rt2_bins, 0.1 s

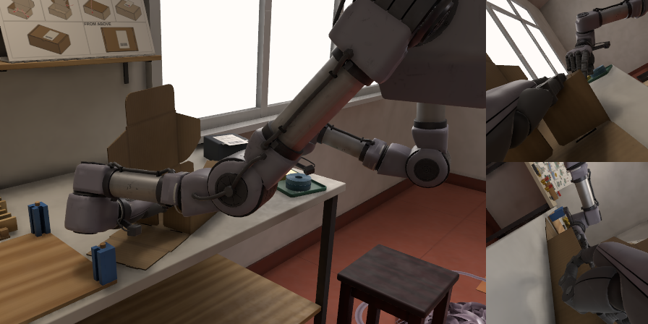R 425 -120 35, 50 24 -83, 22 90 39, 0, tips 32 78 94, 26 110 121, 5 40 64, -11 37 59, -27 36 55. L 508 93 11, -11 -55 -83, 3 83 -56, 28, tips 52 -105 75, 30 -143 97, 5 -153 102, -20 -145 98, -44 -122 85. Base. Camera -42 866 472, 40 -86 -31, -90 -43 3

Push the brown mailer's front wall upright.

0 127 124 128 129 130 127 255 128 128 128 128 128 128 128 128 128 128 128 128 128 128 128 128 128 127 128 128 128 171 128 128 128 128 128 128 128 128 128 128 128 128 128 128 128 128 128 128
